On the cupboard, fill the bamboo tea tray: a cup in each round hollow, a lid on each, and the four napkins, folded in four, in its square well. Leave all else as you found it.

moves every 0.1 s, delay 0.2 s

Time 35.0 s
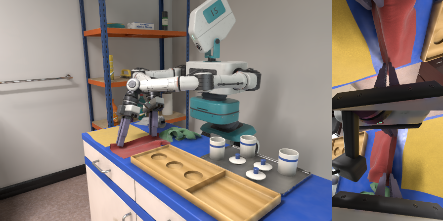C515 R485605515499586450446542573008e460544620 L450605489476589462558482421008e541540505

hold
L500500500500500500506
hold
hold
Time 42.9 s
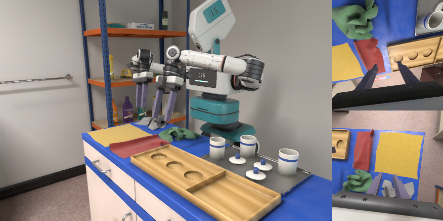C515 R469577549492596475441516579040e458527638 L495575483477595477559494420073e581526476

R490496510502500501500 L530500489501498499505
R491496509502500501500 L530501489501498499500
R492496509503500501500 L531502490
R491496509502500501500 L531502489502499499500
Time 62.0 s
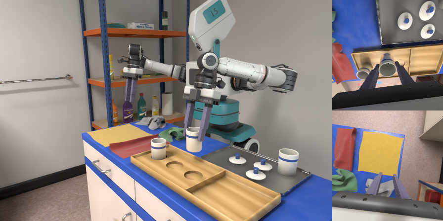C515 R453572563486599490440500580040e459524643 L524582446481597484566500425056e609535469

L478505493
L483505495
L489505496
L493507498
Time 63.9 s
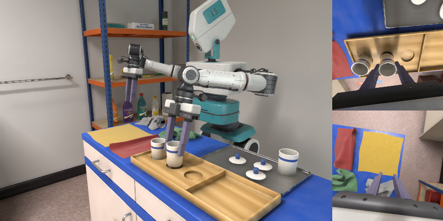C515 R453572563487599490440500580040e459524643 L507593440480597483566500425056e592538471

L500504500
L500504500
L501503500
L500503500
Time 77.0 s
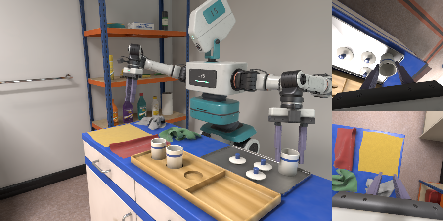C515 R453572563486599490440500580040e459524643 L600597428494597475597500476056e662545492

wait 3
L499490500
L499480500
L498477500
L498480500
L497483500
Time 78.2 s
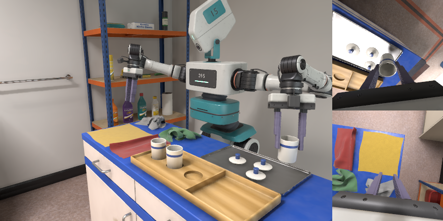C515 R453572563486599490440500580040e459524643 L598585428493597475597500476056e659544489

L470494498
L464495497
L460495496
L457496496e467493482
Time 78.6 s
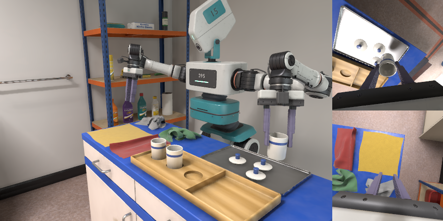C515 R453572563486599490440500580040e459524643 L588582427494597475597500476056e652543483

L457497497e466492484
L458497497e467493486
L460498497499500500500e467494488
L461499497
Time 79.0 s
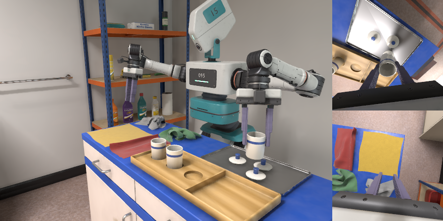C515 R453572563486599490440500580040e459523643 L569581425494597475597500476056e638541475

L462500496
L460502497
L459503497
L459504497
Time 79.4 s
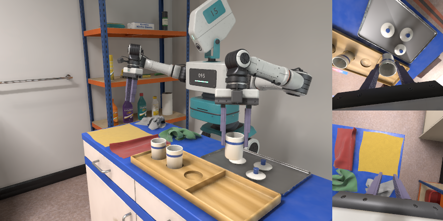C515 R453572563486599490440500580040e459523643 L552580424494597475597500476056e623538471

L461505496
L464505497
L468505498
L475505498
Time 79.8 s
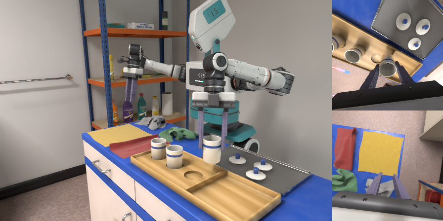C515 R453572563486599490440500580040e459523643 L534583423494597475597500476056e606537469

L482506498
L489506499
L493507499
L495508499
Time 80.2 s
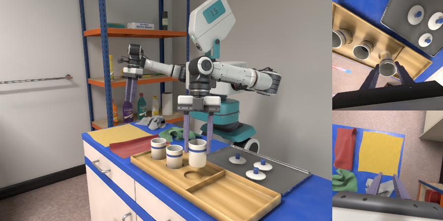C515 R453572563486599490440500580040e459523643 L524585422494597475597499476056e595537470

L496510500
L497511501
L498511500
L499506500
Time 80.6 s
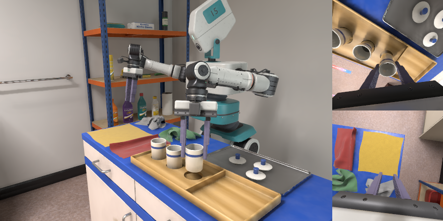C515 R453572563486599490440500580040e459523643 L522589422494597475597500476056e593539470

hold
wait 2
L500501500
L500502500
L500503500501499500500
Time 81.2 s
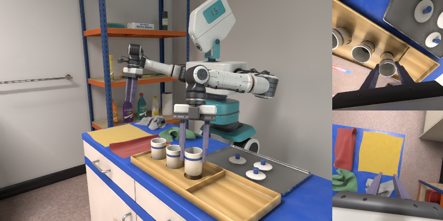C515 R453572563487599490440500580040e459523643 L521592422494597475597500476056e593540470

L501503500
L500503500
L500503500
L500503500
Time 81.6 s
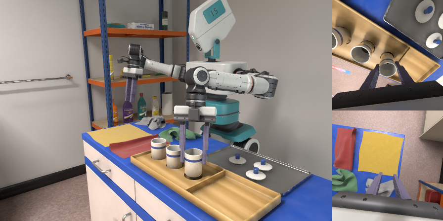C515 R453572563487599490440500580040e459523643 L522593422494597475597500477056e592540470

L500503500
L500503500
L500504500
L500504500
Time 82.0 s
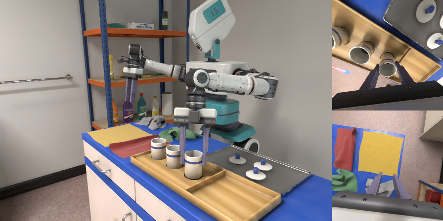C515 R453572563486599490440500580040e459523643 L522595422494597475597500477056e593541470

L500504500
L500504500
L500504500
L500504500
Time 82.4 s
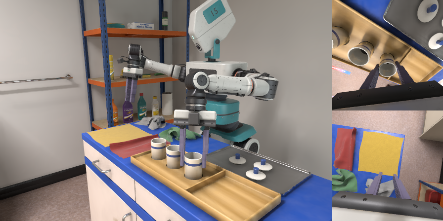C515 R453572563487599490440500580040e459523643 L521596422494597475597500477056e593542470

L500500500
hold
hold
hold
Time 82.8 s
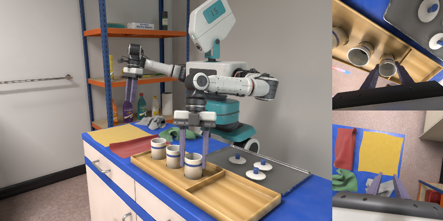C515 R453572563486599489440500580040e459523643 L521597422494597475597500477056e593542470

hold
hold
L500500500500500500518
hold
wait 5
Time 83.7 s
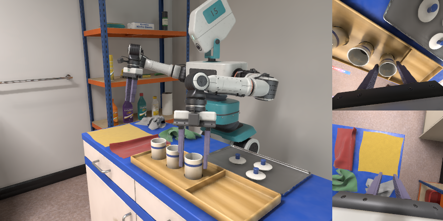C515 R453572563486599490440500580040e459523643 L521597422494597475597500477074e593542470

hold
L500489501
L499478503
L499475504
L501479504500501500503
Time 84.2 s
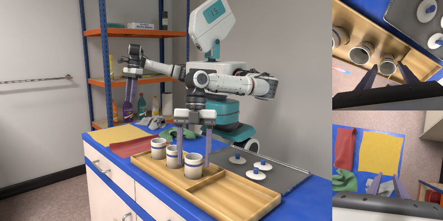C515 R453572563487599490440500580040e459523643 L521594422494597475597500477074e593541470

L502484503
L504489504
L507494505500502500495
L512496507501504500500
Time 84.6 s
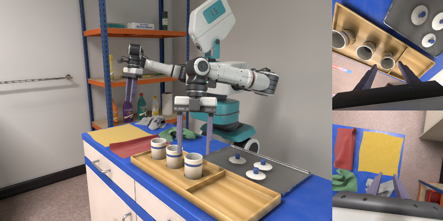C515 R453572563486599490440500580040e459523643 L522585424494597475597500476077e593537470

L519498510502504499500
L525499513502504499500
L528499515502505499495
L530499516502505499500
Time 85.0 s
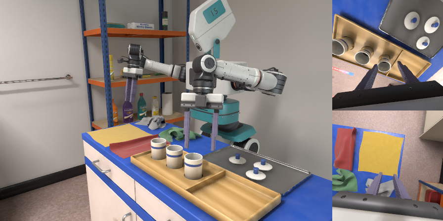C515 R453572563487599490440500580040e459523643 L528584427493597477596500471072e599537469

L529500516502504499495
L527500516502504499500
L525501515502504499495
L523503514502504500500
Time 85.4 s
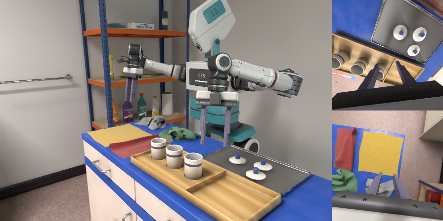C515 R453572563487599489440500580040e459524643 L541583434492598479593500464062e614539469

L521506514502503500495
L521508514502503499500
L521510513501503499496
L520512513501503499500
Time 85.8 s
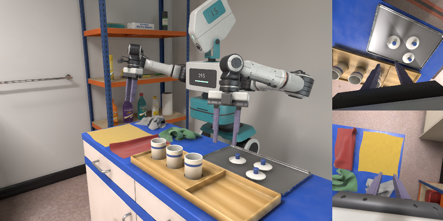C515 R453572563487599490440500580040e459524643 L551585441492598482591500459052e625541471

L520514514502503499496
L520515514502503499500
L519516513501503500496
L517516512501503500500
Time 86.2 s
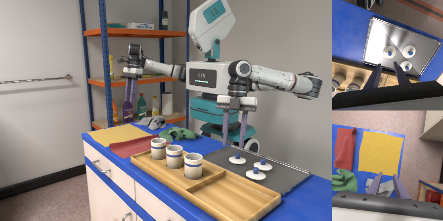C515 R453572563487599490440500580040e459524643 L560590446492598484589500455044e635542474

L511510508
hold
hold
hold
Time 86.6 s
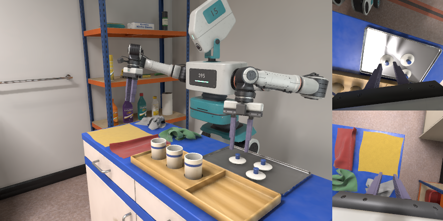C515 R453572563487599490440500580040e459523643 L566596451491598485588500452040e644543478

hold
hold
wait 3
L499505499500500500497
L499509499500500500496
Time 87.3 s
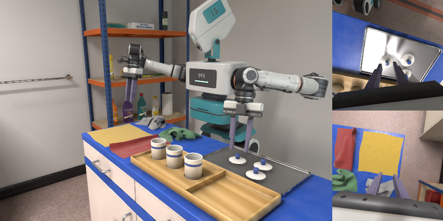C515 R453572563486599490440500580040e459523643 L566596451491598485588500452040e644543478

L499511499
L499511499
L499511499
L499510499500501499500
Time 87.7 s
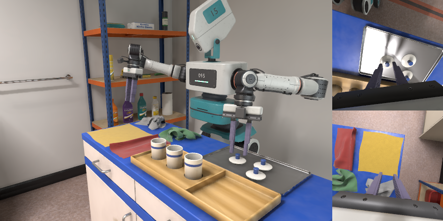C515 R453572563486599490440500580040e459523643 L566599450491598485588500452036e644544478

L500506499
L500502499500500500500
L501500500500499500497
hold
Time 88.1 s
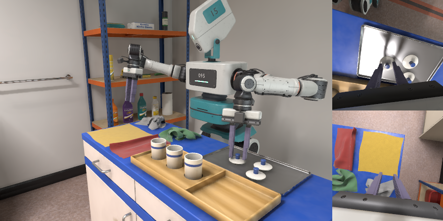C515 R453572563487599490440500580040e459523643 L565603450492599485587500451036e643544478

L500500500
hold
hold
hold
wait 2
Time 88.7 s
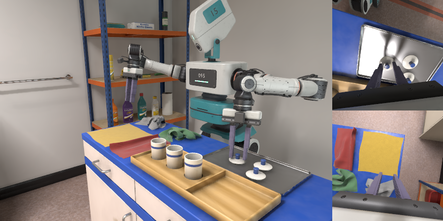C515 R453572563486599490440500580040e459523643 L566603450492599485588499452036e643544478

hold
hold
L500500500500500500497
hold
L500500500500500500497
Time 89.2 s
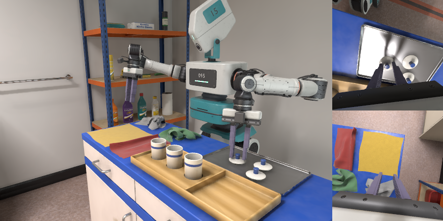C515 R453572563486599490440500580040e459523643 L565603450492599485588499452030e643544478

hold
L500500500500500500497
hold
L500500500500500500497
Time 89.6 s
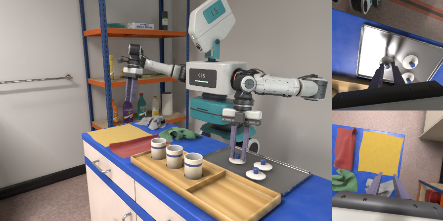C515 R453572563486599490440500580040e459523643 L565603450492599485588499452024e643544478

hold
L500500500500500500497
hold
L500500500500500500497
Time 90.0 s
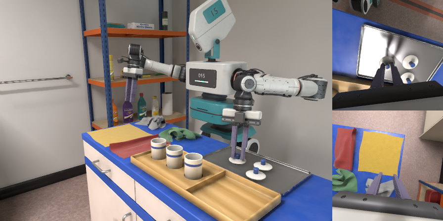C515 R453572563486599490440500580040e459523643 L565603450492599485588499452021e643544478

hold
L500500500500500500497
hold
L500500500500500500497
L500500500500500500497
L500500500500500500497
L500500500500500500497
L500500500500500500497
L500496500500500500497
L499488500500500501497
L497483500500500501497
L497483501500500500497
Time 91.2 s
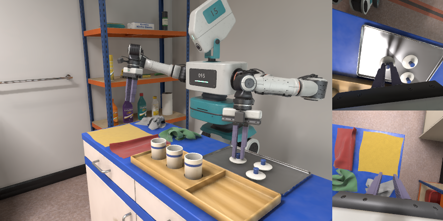C515 R453572563486599490440500580040e459523643 L566602450492599485588500452017e643544478

L496483500
L495484500
L492485501500500500497
L488484502499500500497
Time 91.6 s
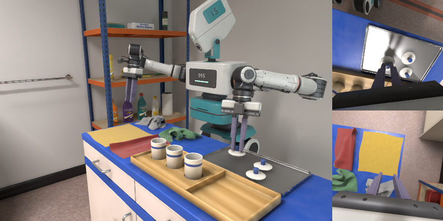C515 R453572563486599490440500580040e459523643 L564594450492598485588500452017e642544477

L483484503500500500497
L476484503e478492492
L470484503500500500497
L466484504499500500497
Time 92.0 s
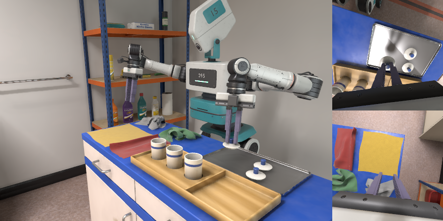C515 R453572563486599490440500580040e459523643 L558587451492599485588500452017e636543474

L464486505
L463488505500500501497
L463490505500500501497
L464493505500500500497
